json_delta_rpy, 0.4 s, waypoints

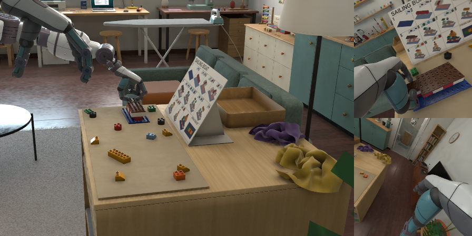R 632 -366 486, -1 0 -100, 100 0 -1, 119, tips 21 -14 152, 30 130 154, 6 130 155. L 676 741 58, 3 -14 -99, -94 -33 2, 13, tips 24 -35 134, 26 -81 135, 9 -56 79. Base. Camera 909 -1314 736, -1 94 -35, 100 2 2

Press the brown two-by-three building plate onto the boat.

{"right": {"position": {"x": 0.3, "y": -0.4, "z": -0.1}, "rotation": {"roll": 0.2, "pitch": -0.6, "yaw": -0.2}, "thumb": {"thumb_x": -0.1, "thumb_y": 0.0, "thumb_z": 0.0}}, "left": {"position": {"x": -2.0, "y": 0.0, "z": -4.0}, "rotation": {"roll": 0.1, "pitch": 0.0, "yaw": -0.1}, "grip": 0.00, "thumb": {"thumb_x": 1.5, "thumb_y": -15.8, "thumb_z": -7.3}, "index": {"index_x": 2.7, "index_y": 15.7, "index_z": -7.3}, "middle": {"middle_x": 0.0, "middle_y": 0.0, "middle_z": -0.1}}, "base": {"forward": 0.0, "left": 0.3, "turn_left": 0.0}}
